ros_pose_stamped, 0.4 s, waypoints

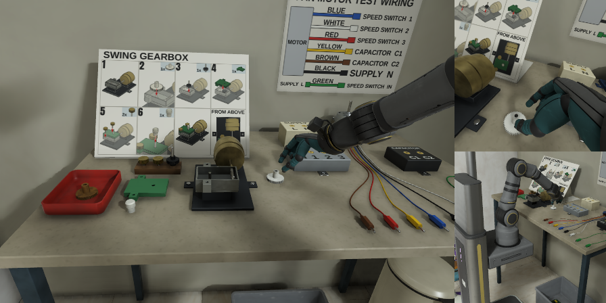R 507 136 895, 6 56 -83, 100 -5 4, 16, tips 13 19 104, 13 59 105, 5 36 62. Base. Camera -33 319 1179, 90 -8 -42, -7 -100 4
pose: {position: {x: 0.5071, y: 0.1358, z: 0.8949}, orientation: {x: -0.688, y: -0.663, z: -0.225, w: 0.190}}
gripper: {position: 0.0157}
thumb: {thumb_x: 0.0128, thumb_y: 0.0193, thumb_z: 0.1042}
index: {index_x: 0.0128, index_y: 0.0592, index_z: 0.1052}
middle: {middle_x: 0.0055, middle_y: 0.0360, middle_z: 0.0622}
base: {forward: 0.0000, left: 0.0000, turn_left: 0.000}

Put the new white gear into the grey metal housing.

pose: {position: {x: 0.5089, y: 0.1486, z: 0.8744}, orientation: {x: -0.688, y: -0.664, z: -0.225, w: 0.190}}
gripper: {position: 0.0155}
thumb: {thumb_x: 0.0131, thumb_y: 0.0198, thumb_z: 0.1042}
index: {index_x: 0.0127, index_y: 0.0590, index_z: 0.1051}
middle: {middle_x: 0.0054, middle_y: 0.0361, middle_z: 0.0624}
base: {forward: 0.0002, left: 0.0002, turn_left: 0.000}
